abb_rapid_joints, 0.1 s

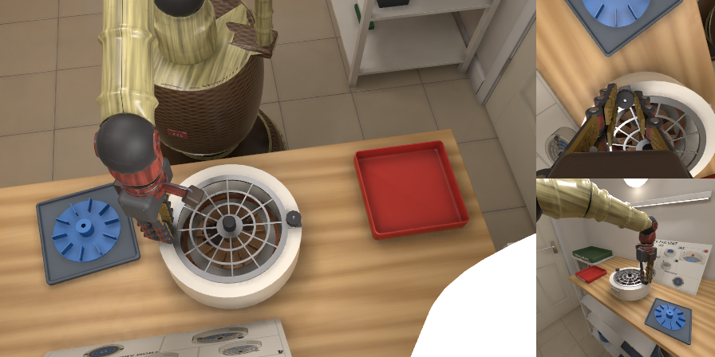R joints -17 12 20 76 0 72 107, 616 177 116, 0 0 -100, -100 0 0, 24. Torso joints 26. Camera 942 459 1025, -45 -12 -88, -25 97 0
MoveAbsJ [-16.8,11.7,20.5,75.6,0.0,71.9,106.9], vmax, fine, tool0;
g_MoveTo 24.4;
Set_torso [25.5];

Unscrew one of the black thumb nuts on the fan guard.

MoveAbsJ [-16.9,11.6,20.5,75.6,0.2,71.6,77.8], vmax, fine, tool0;
g_MoveTo 18.5;
